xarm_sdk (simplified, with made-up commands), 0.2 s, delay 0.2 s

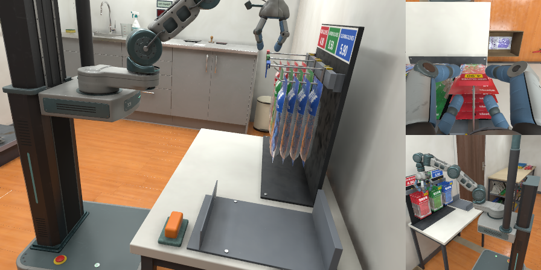R 656 176 399, 0 0 -100, 77 64 0, 65, tips 0 -44 157, 42 0 158, 0 41 157, -40 0 157. Base. Camera 525 -979 489, -8 92 -38, 99 11 7
arm.set_servo_cartesian([656.3, 176.5, 399.4, 180.0, 0.0, 129.6])
arm.set_gripper_position(347)
arm.move_thumb(0.0, -43.8, 157.2)
arm.move_index(42.0, 0.0, 157.6)
arm.move_middle(0.0, 40.6, 157.4)
arm.move_ring(-40.2, 0.0, 157.3)
base.move(0.0, 0.0, 0.0)

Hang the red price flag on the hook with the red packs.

arm.set_servo_cartesian([607.4, 181.7, 427.5, 180.1, 0.1, 129.6])
arm.set_gripper_position(810)
arm.move_thumb(0.0, -86.2, 157.3)
arm.move_index(87.3, 0.0, 157.6)
arm.move_middle(0.0, 87.0, 157.4)
arm.move_ring(-87.4, 0.0, 157.7)
